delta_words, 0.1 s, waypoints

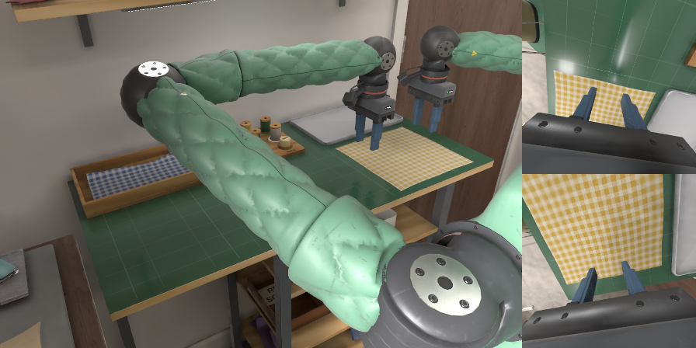R 416 503 1058, -1 100 0, -48 -1 88, 44. L 243 499 962, 0 100 -1, -49 0 87, 44. Base. Camera 574, -2 52 85, 100 4 0

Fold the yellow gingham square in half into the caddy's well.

R right 20 down 10 away 10 tipaway 3 tipleft 1 L right 20 down 10 away 10 tipaway 4 tipleft 2 B500500500
